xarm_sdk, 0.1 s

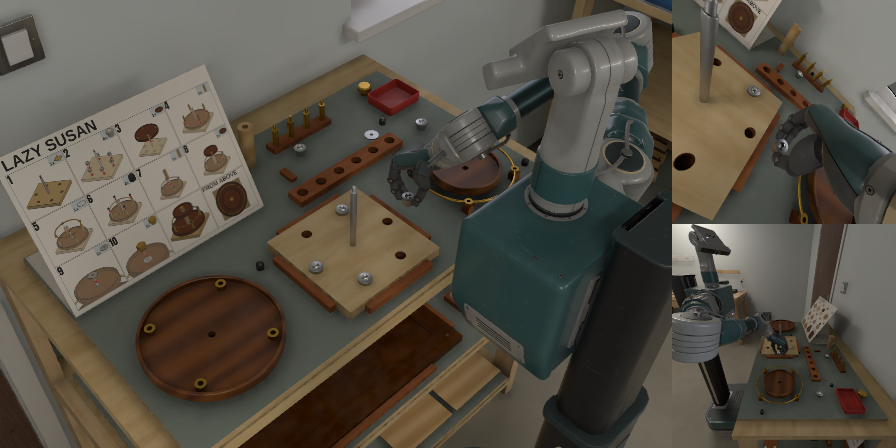R 418 -136 74, 0 1 -100, 100 9 0, 19, tips 15 29 124, 23 63 125, 6 63 125, -10 41 57, -22 41 51. Base. Camera -296 688 1066, 53 -47 -70, -67 -74 0
arm.set_servo_cartesian([417.5, -136.0, 74.4, 179.9, -0.3, 95.0])
arm.set_gripper_position(166)
arm.move_thumb(15.5, 29.2, 124.2)
arm.move_index(23.5, 62.9, 125.1)
arm.move_middle(5.8, 63.0, 125.4)
arm.move_ring(-9.6, 40.8, 56.6)
arm.move_little(-21.5, 41.0, 51.1)
base.move(0.0, 0.0, 0.0)

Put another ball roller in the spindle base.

arm.set_servo_cartesian([421.5, -124.7, 73.9, 180.0, -0.4, 85.5])
arm.set_gripper_position(38)
arm.move_thumb(16.2, 45.2, 118.8)
arm.move_index(22.1, 54.0, 122.3)
arm.move_middle(6.3, 54.5, 122.0)
arm.move_ring(-10.5, 41.5, 56.0)
arm.move_little(-21.1, 40.9, 51.1)
